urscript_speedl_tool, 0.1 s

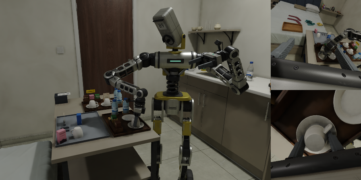R -3 546 1170, -20 98 2, 15 1 99, 56. L 326 141 1028, -95 29 -11, -14 -7 99, 110. Base. Camera 587, 0 26 96, 100 1 0

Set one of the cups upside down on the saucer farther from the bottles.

speedl(in_tool([0.000, 0.000, 0.000, 0.00, 0.00, 0.00]), a=5) # right
rq_move(82) # right
speedl(in_tool([0.000, 0.000, 0.000, 0.00, 0.00, 0.00]), a=5) # left
rq_move(0) # left
set_base([0.000, 0.000, 0.00])
